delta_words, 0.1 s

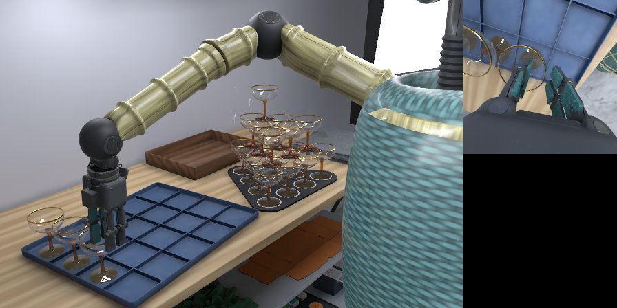R -288 515 921, -8 99 6, 81 10 -57, 36. Camera 631, -1 34 94, 100 3 0

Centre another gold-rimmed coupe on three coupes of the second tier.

R down 5 tipaway 0
